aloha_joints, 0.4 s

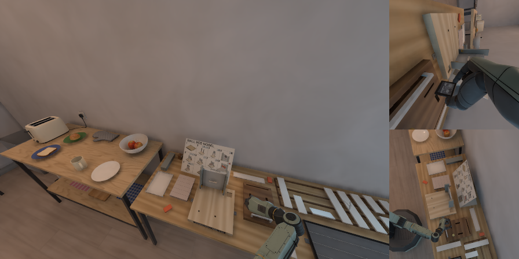R joints 23 20 72 57 -85 -146, 682 -48 109, 72 18 -67, -24 97 -1, 28, tips 19 24 149, 19 88 150, 8 54 76, -14 52 67. Torso joints 757. Base. Head 31 33. Camera 107 44 957, 72 43 -55, 51 -86 0
[0.403, 0.356, 1.251, 0.996, -1.476, -2.549, 0.24, 0.019, 0.024, 0.149, 0.019, 0.088, 0.150, 0.008, 0.054, 0.076, -0.014, 0.052, 0.067, 0.757, 0.000, 0.000, 0.000, 0.540, 0.578]

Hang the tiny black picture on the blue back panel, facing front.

[0.269, 0.207, 1.527, 0.979, -1.424, -2.378, 0.11, 0.020, 0.036, 0.147, 0.021, 0.075, 0.148, 0.008, 0.053, 0.077, -0.014, 0.052, 0.067, 0.757, 0.000, 0.000, 0.000, 0.540, 0.580]
